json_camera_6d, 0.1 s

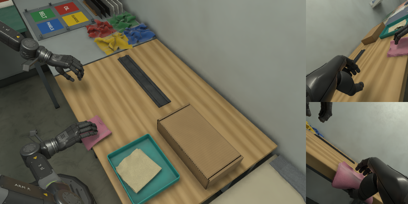R -272 131 986, 58 15 80, 57 -78 -26, 58, tips 15 12 124, 21 85 125, 4 86 125, -13 83 122, -27 85 109. L -355 -109 1078, 41 63 66, -90 19 38, 28, tips 15 -25 124, 21 -68 126, 4 -69 125, -13 -69 122, -28 -71 109. Base. Camera 841, 0 -65 -76
{"right": {"position": [-0.272, 0.131, 0.986], "rotation": [-0.584, -0.611, 0.534, 0.571, -0.777, -0.265], "gripper": 0.058, "thumb": [0.015, 0.012, 0.124], "index": [0.021, 0.085, 0.125], "middle": [0.004, 0.086, 0.125], "ring": [-0.013, 0.083, 0.122], "little": [-0.027, 0.085, 0.109]}, "left": {"position": [-0.355, -0.109, 1.078], "rotation": [-0.120, 0.751, -0.649, -0.904, 0.187, 0.384], "gripper": 0.028, "thumb": [0.015, -0.025, 0.124], "index": [0.021, -0.068, 0.126], "middle": [0.004, -0.069, 0.125], "ring": [-0.013, -0.069, 0.122], "little": [-0.028, -0.071, 0.109]}, "base": [0.000, 0.000, 0.000]}

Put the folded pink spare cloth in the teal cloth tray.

{"right": {"position": [-0.272, 0.127, 0.981], "rotation": [-0.584, -0.612, 0.534, 0.571, -0.777, -0.266], "gripper": 0.055, "thumb": [0.015, 0.015, 0.124], "index": [0.021, 0.083, 0.125], "middle": [0.004, 0.085, 0.125], "ring": [-0.013, 0.080, 0.122], "little": [-0.027, 0.082, 0.109]}, "left": {"position": [-0.355, -0.109, 1.078], "rotation": [-0.120, 0.752, -0.649, -0.904, 0.187, 0.384], "gripper": 0.028, "thumb": [0.015, -0.024, 0.124], "index": [0.021, -0.068, 0.126], "middle": [0.004, -0.069, 0.125], "ring": [-0.013, -0.069, 0.122], "little": [-0.028, -0.072, 0.109]}, "base": [0.000, 0.000, 0.000]}
